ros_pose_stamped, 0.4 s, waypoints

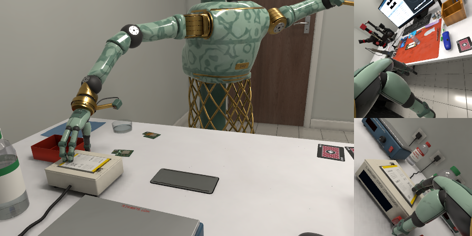R 328 -631 48, 23 -16 -96, 80 -53 28, 76, tips 12 -5 104, 18 83 105, 4 84 104. L 425 276 258, 0 0 -100, -100 0 0, 81, tips 13 10 103, 18 -89 104, 3 -89 105. Camera 997 -639 350, -87 36 -33, 40 92 -5
right_pose: {position: {x: 0.3284, y: -0.6308, z: 0.0484}, orientation: {x: 0.872, y: 0.469, z: 0.066, w: 0.125}}
right_gripper: {position: 0.0762}
right_thumb: {thumb_x: 0.0123, thumb_y: -0.0053, thumb_z: 0.1044}
right_index: {index_x: 0.0180, index_y: 0.0832, index_z: 0.1052}
right_middle: {middle_x: 0.0035, middle_y: 0.0837, middle_z: 0.1042}
left_pose: {position: {x: 0.4251, y: 0.2762, z: 0.2580}, orientation: {x: 0.707, y: -0.707, z: 0.000, w: 0.001}}
left_gripper: {position: 0.0806}
left_thumb: {thumb_x: 0.0127, thumb_y: 0.0103, thumb_z: 0.1033}
left_index: {index_x: 0.0178, index_y: -0.0890, index_z: 0.1043}
left_middle: {middle_x: 0.0034, middle_y: -0.0895, middle_z: 0.1053}

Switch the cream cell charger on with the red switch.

right_pose: {position: {x: 0.3277, y: -0.6272, z: 0.0419}, orientation: {x: 0.871, y: 0.470, z: 0.066, w: 0.124}}
right_gripper: {position: 0.0761}
right_thumb: {thumb_x: 0.0125, thumb_y: -0.0062, thumb_z: 0.1049}
right_index: {index_x: 0.0180, index_y: 0.0831, index_z: 0.1052}
right_middle: {middle_x: 0.0031, middle_y: 0.0830, middle_z: 0.1059}
left_pose: {position: {x: 0.4243, y: 0.2782, z: 0.2575}, orientation: {x: 0.707, y: -0.707, z: 0.001, w: 0.001}}
